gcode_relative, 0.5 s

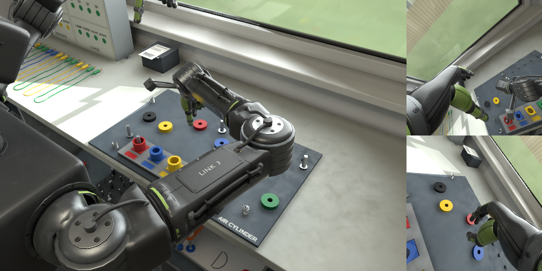R 544 44 98, 1 -1 -100, 82 58 1, 26, tips 15 26 124, 24 67 126, 6 67 125, -10 41 65, -21 39 59. L 490 85 426, 0 0 -100, -100 0 0, 96, tips 15 12 123, 21 -106 124, 4 -106 125, -13 -107 122, -28 -104 102. Base. Camera -62 -485 709, 59 48 -65, 61 -79 -2

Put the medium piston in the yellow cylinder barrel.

T1 G91 G1 X73.5 Y-49.9 Z-10.4 A0.1 B1.3 C0.1 S26.4
T1 M100 (ring) 0.0 -1.2 0.2
